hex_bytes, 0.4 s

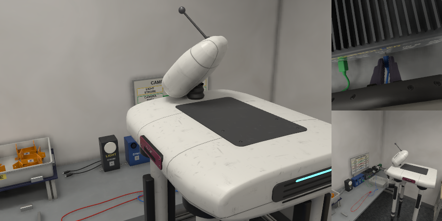R 223 780 1668, -19 89 42, 91 0 41, 11. Base. Camera 838, -1 32 95, 100 3 0

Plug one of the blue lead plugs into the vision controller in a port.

88E80784B7F580B7F9FFF7FB8017FE
